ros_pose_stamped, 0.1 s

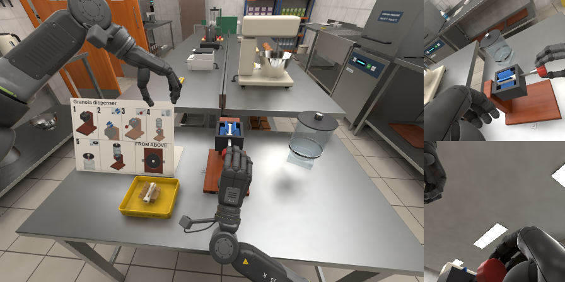R 488 -4 210, 100 1 1, -1 -17 98, 34, tips 15 22 124, 19 71 125, 3 70 125, -12 64 122, -28 66 109. L 555 188 346, 0 0 -100, -41 91 0, 46, tips 15 -16 124, 21 -77 125, 4 -77 125, -13 -78 121, -27 -80 109. Base. Head 5 34. Camera 125 9 561, 77 7 -63, 9 -100 -1
right_pose: {position: {x: 0.4879, y: -0.0041, z: 0.2099}, orientation: {x: 0.537, y: 0.455, z: 0.546, w: 0.455}}
right_gripper: {position: 0.0336}
right_thumb: {thumb_x: 0.0151, thumb_y: 0.0221, thumb_z: 0.1244}
right_index: {index_x: 0.0195, index_y: 0.0712, index_z: 0.1254}
right_middle: {middle_x: 0.0034, middle_y: 0.0703, middle_z: 0.1255}
right_ring: {ring_x: -0.0123, ring_y: 0.0645, ring_z: 0.1216}
right_little: {little_x: -0.0276, little_y: 0.0661, little_z: 0.1090}
left_pose: {position: {x: 0.5548, y: 0.1881, z: 0.3462}, orientation: {x: 0.209, y: -0.978, z: 0.001, w: 0.000}}
left_gripper: {position: 0.0461}
left_thumb: {thumb_x: 0.0151, thumb_y: -0.0161, thumb_z: 0.1242}
left_index: {index_x: 0.0212, index_y: -0.0770, index_z: 0.1252}
left_middle: {middle_x: 0.0041, middle_y: -0.0775, middle_z: 0.1253}
left_ring: {ring_x: -0.0129, ring_y: -0.0777, ring_z: 0.1213}
left_little: {little_x: -0.0272, little_y: -0.0797, little_z: 0.1092}
base: {forward: 0.0000, left: 0.0000, turn_left: 0.000}
head: {pan: 0.090, tilt: 0.597}

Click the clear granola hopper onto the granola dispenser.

right_pose: {position: {x: 0.4948, y: -0.0035, z: 0.2108}, orientation: {x: 0.575, y: 0.410, z: 0.579, w: 0.408}}
right_gripper: {position: 0.0184}
right_thumb: {thumb_x: 0.0182, thumb_y: 0.0571, thumb_z: 0.1124}
right_index: {index_x: 0.0194, index_y: 0.0492, index_z: 0.1184}
right_middle: {middle_x: 0.0046, middle_y: 0.0573, middle_z: 0.1212}
right_little: {little_x: -0.0276, little_y: 0.0659, little_z: 0.1090}
left_gripper: {position: 0.0464}
left_thumb: {thumb_x: 0.0150, thumb_y: -0.0156, thumb_z: 0.1246}
left_index: {index_x: 0.0212, index_y: -0.0771, index_z: 0.1252}
left_middle: {middle_x: 0.0041, middle_y: -0.0779, middle_z: 0.1252}
left_ring: {ring_x: -0.0129, ring_y: -0.0768, ring_z: 0.1213}
left_little: {little_x: -0.0271, little_y: -0.0790, little_z: 0.1090}
base: {forward: -0.0001, left: -0.0001, turn_left: 0.000}
